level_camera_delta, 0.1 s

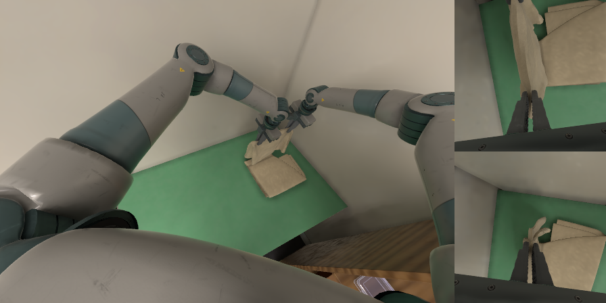R 337 635 598, -10 97 20, 43 23 -87, 8. L 164 636 513, -10 97 20, 43 22 -87, 8. Base. Head 14 54. Camera 869, 0 82 58, 100 0 0

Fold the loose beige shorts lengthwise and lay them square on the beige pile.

R507519483500500500497 L506519483500500500501 B500500500
